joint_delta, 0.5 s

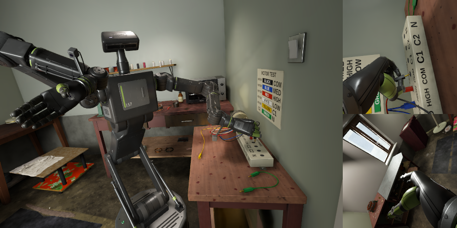R joints -21 133 29 139 -119 110 47, 409 -401 402, 89 -44 -14, -46 -84 -28, 96, tips 15 -12 123, 21 106 124, 4 106 125, -13 107 122, -28 104 102. L joints 66 51 -93 99 0 -76 45, 574 367 68, 27 77 -58, -96 23 -14, 2, tips 18 -34 106, 18 -57 107, 6 -44 67, -10 -41 60, -22 -40 54. Torso joints 400. Base. Camera 908 -408 449, -76 59 -27, 64 76 -13

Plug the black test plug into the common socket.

Rt500500500i500500500 L498499499498498501502499t500499499i500502499m500500500r500500500l500500500 B500500500
